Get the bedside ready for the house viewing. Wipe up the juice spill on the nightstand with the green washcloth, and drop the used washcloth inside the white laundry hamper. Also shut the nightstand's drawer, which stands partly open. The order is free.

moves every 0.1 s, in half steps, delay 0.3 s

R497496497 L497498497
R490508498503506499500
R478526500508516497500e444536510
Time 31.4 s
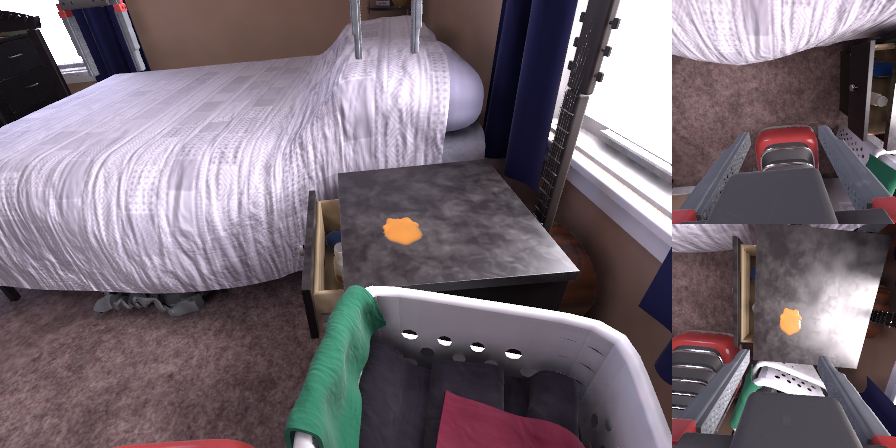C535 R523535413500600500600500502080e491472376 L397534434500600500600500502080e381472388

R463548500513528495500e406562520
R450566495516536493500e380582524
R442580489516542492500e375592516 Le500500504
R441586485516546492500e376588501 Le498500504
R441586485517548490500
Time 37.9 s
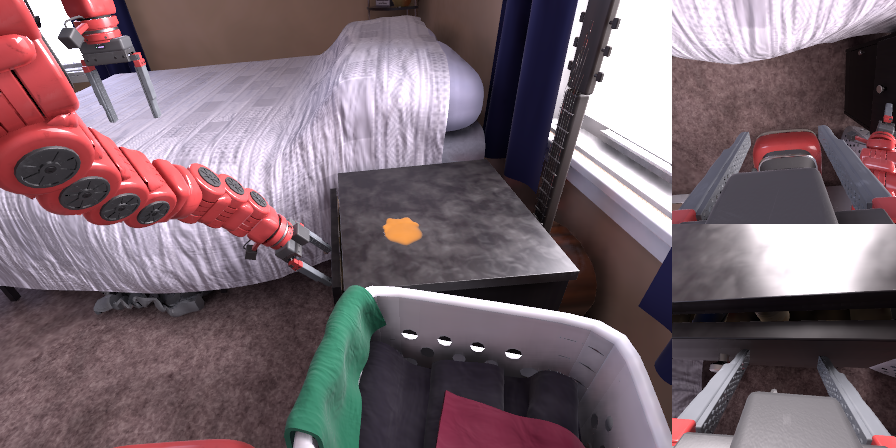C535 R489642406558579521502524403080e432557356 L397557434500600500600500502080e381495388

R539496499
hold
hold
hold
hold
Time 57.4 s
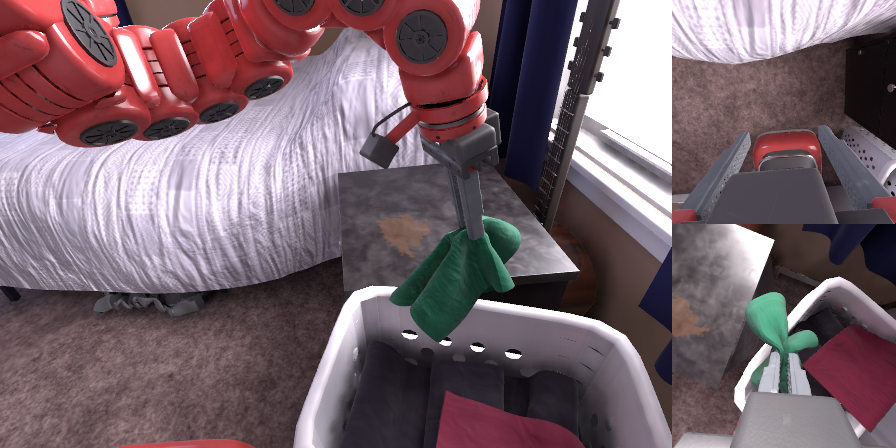C535 R540572338526596508530500404008e480518354 L397557434500600500600500502080e381494388

R472602463
R469610481
R469612492
R467614495
R467612497
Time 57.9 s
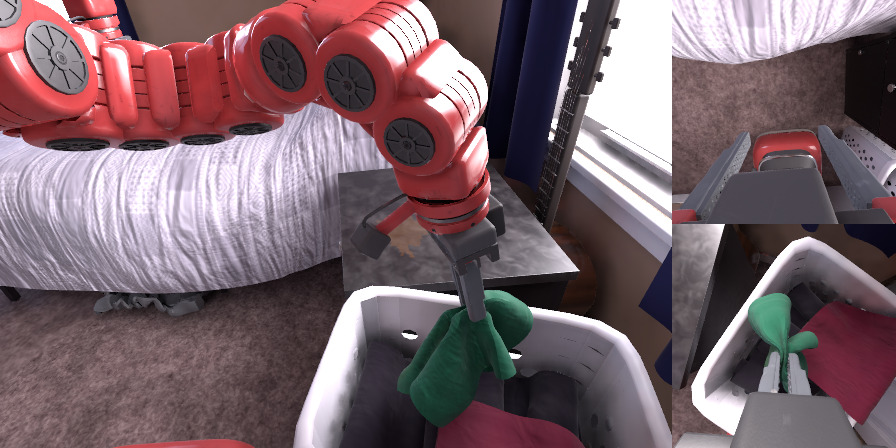C535 R536589319525597505521499402008e479525344 L397557434500600500600500502080e380494388

R468612500
R470598499
R474582500e479538494
R485550500
hold
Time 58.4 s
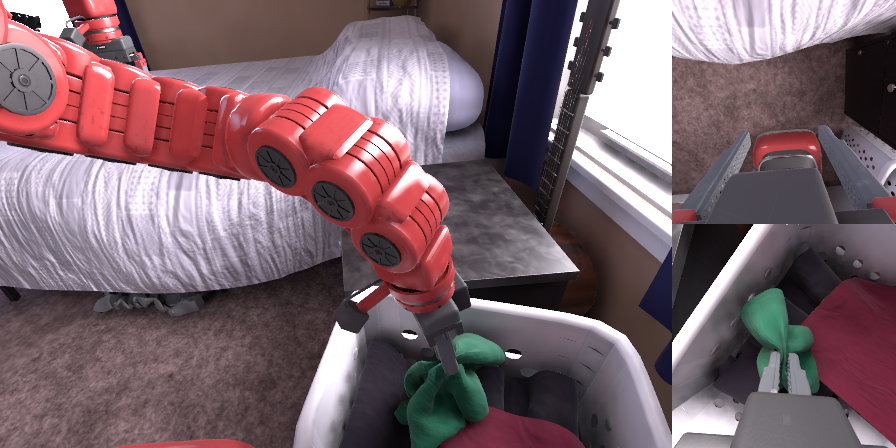C535 R530611318526597505521499402008e472536342 L397557434500600500600500502080e381494388

hold
hold
hold
hold
hold
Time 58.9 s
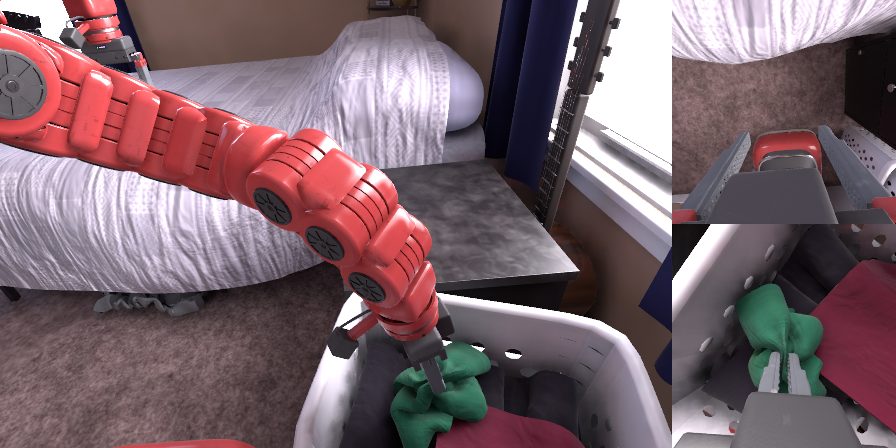C535 R527620319526596505521499402008e469541341 L397557434500600500600500502080e380494388

R500498496
hold
hold
hold
hold
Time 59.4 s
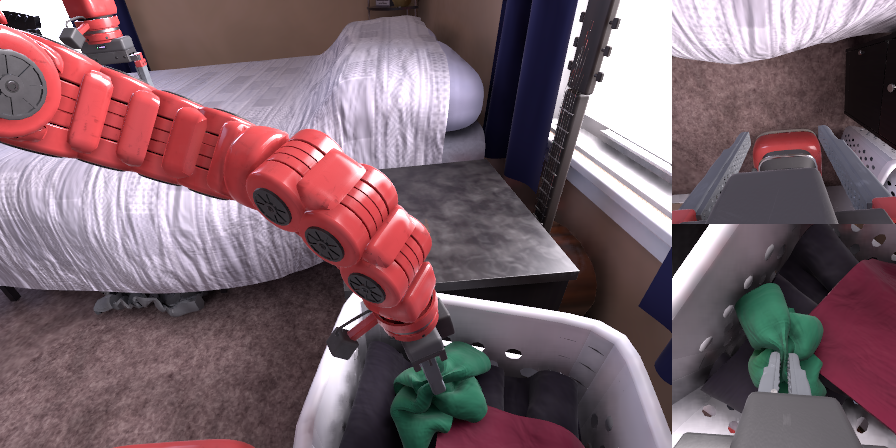C535 R527620319526597505521499402008e469541341 L397557434500600500600500502080e381494388

R499498497500502500532
hold
hold
hold
hold
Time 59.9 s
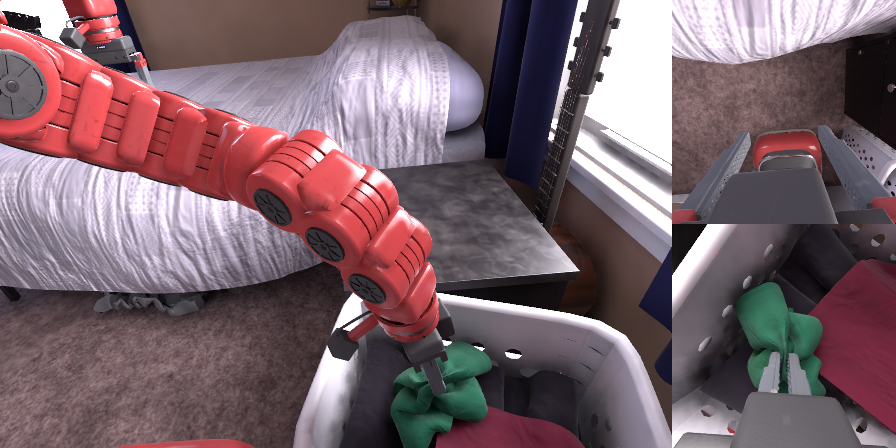C535 R527620318526597505521499402008e469541340 L397557434500600500600500502080e381494388

hold
R501488498502500501540
R504470500
R509444499
R514420502
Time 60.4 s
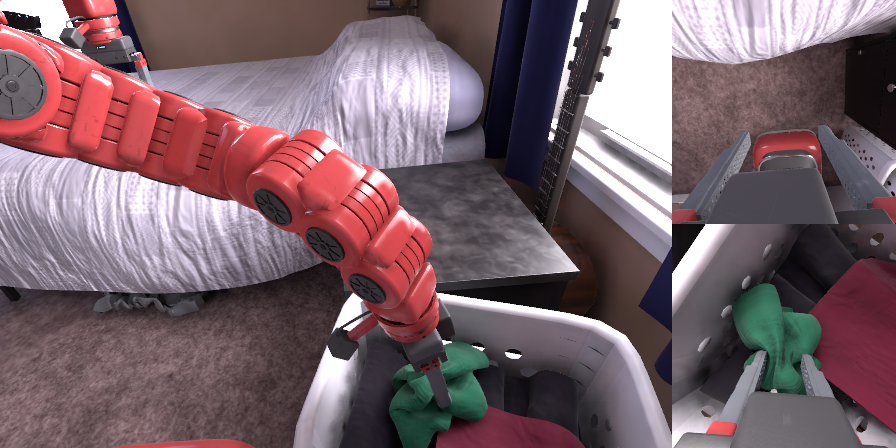C535 R527620318526597504520499402040e469541340 L397557434500600500600500502080e380494388

R518400503e519450516
R523386501e525444519
R521384502502502501500e525444517
R519386501e529448514
R517396505
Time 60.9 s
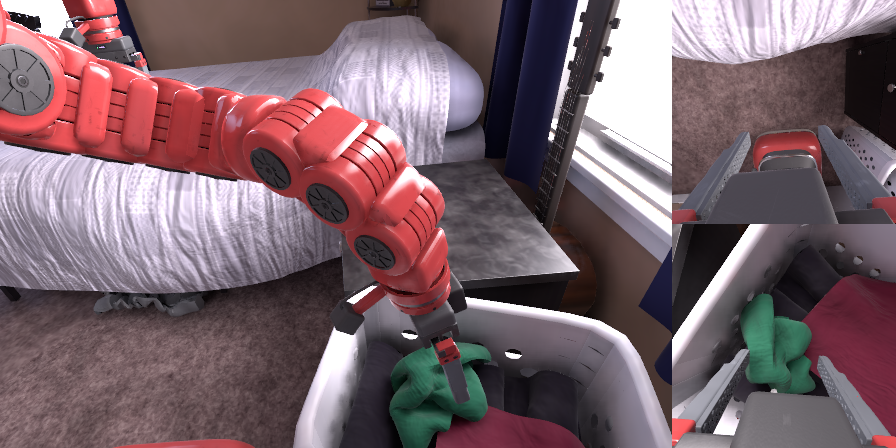C535 R530607318526597505520500402080e471536342 L397557434500600500600500502080e380494388

R514416503
R510440502
hold
hold
R498494499
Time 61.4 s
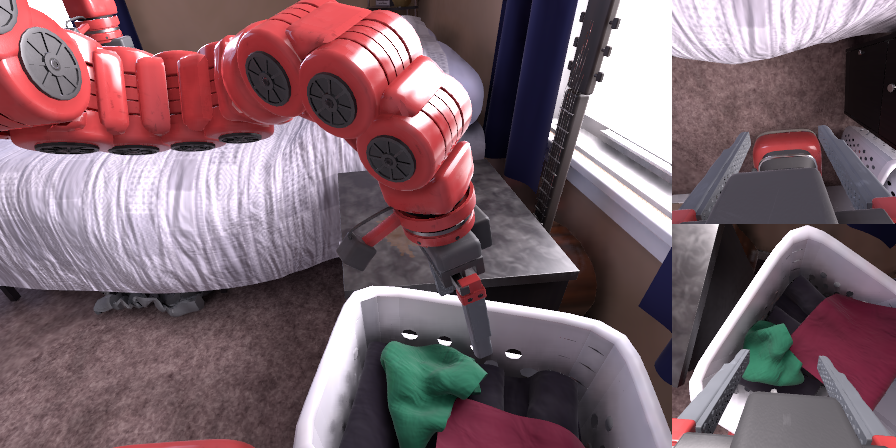C535 R533587319526597505519500402080e477527344 L397557434500600500600500502080e381495388

hold
hold
hold
hold
hold
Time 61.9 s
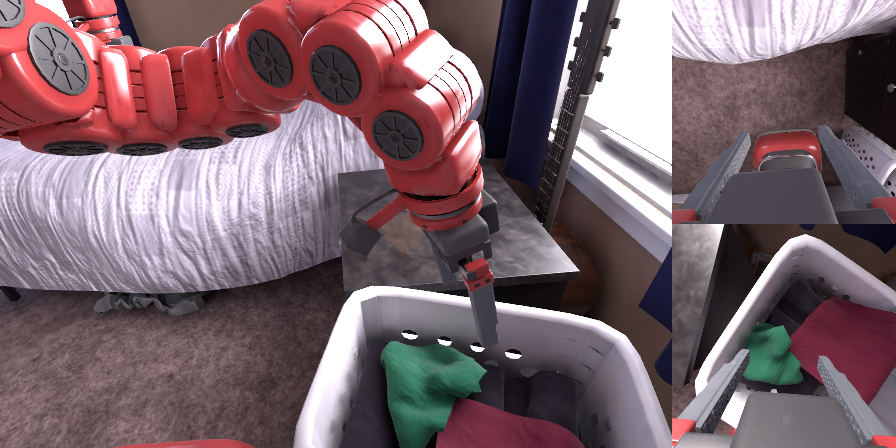C535 R534584319525597505519500402080e478525344 L397557434500600500600500502080e380495388

hold
hold
hold
hold
hold
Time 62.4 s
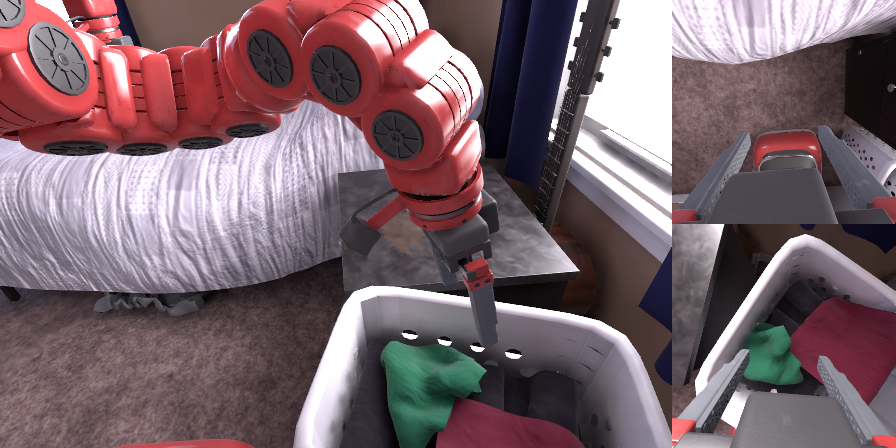C535 R534584319525597505519500402080e478525344 L397557434500600500600500502080e380495388

hold
hold
hold
hold
hold
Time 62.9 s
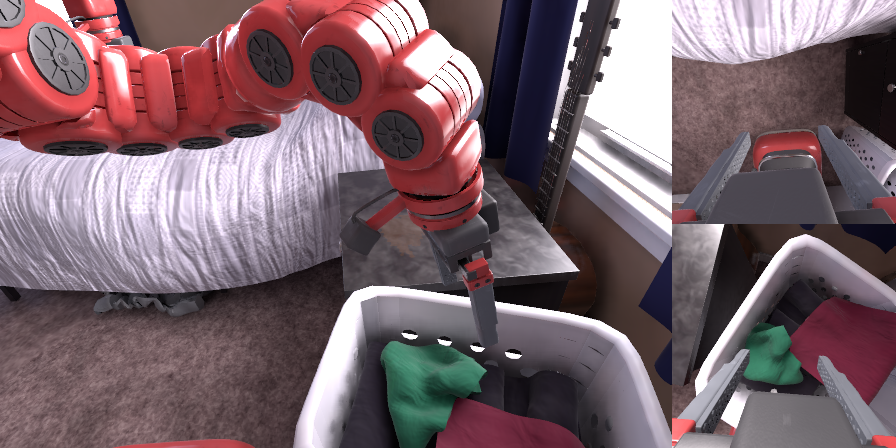C535 R534584319525597505519500402080e478525344 L397557434500600500600500502080e380495388

hold
hold
hold
hold
hold
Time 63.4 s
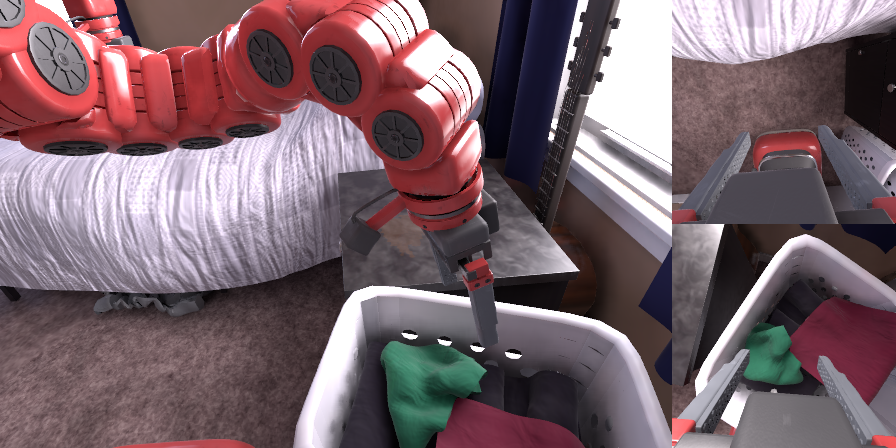C535 R534584319525597505519500402080e478525344 L397557434500600500600500502080e380495388

done
